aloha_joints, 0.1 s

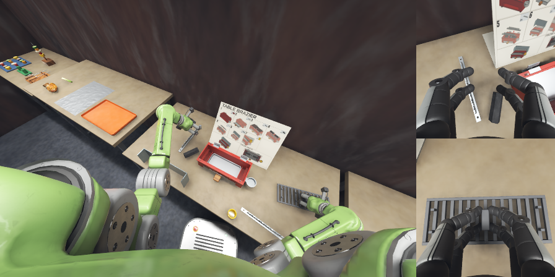R joints 58 -25 37 82 51 -91 62, 367 -472 23, 50 -5 -87, -11 -99 0, 7, tips 18 -12 146, 18 12 146, -18 12 146, -18 -12 146. L joints 12 -5 60 48 57 -97 69, 633 192 160, 44 -38 -82, -65 -76 1, 43, tips 19 30 146, 18 -29 147, -18 -29 147, -18 29 147. Torso joints 798. Base. Camera 105 12 815, 57 11 -81, 18 -98 0
[0.201, -0.080, 1.045, 0.840, 0.998, -1.700, 1.205, 0.34, 0.019, 0.030, 0.146, 0.018, -0.029, 0.147, -0.018, -0.029, 0.147, -0.018, 0.029, 0.147, 1.018, -0.441, 0.653, 1.432, 0.889, -1.583, 1.090, 0.06, 0.018, -0.012, 0.146, 0.018, 0.012, 0.146, -0.018, 0.012, 0.146, -0.018, -0.012, 0.146, 0.798, 0.000, 0.000, 0.000]

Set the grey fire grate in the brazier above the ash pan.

[0.202, -0.081, 1.045, 0.842, 0.998, -1.700, 1.204, 0.34, 0.019, 0.030, 0.146, 0.018, -0.029, 0.147, -0.018, -0.029, 0.147, -0.018, 0.029, 0.147, 1.021, -0.485, 0.740, 1.488, 0.932, -1.701, 1.177, 0.00, 0.018, 0.012, 0.133, 0.018, -0.022, 0.126, -0.018, -0.019, 0.127, -0.018, 0.021, 0.126, 0.799, 0.000, 0.000, 0.000]
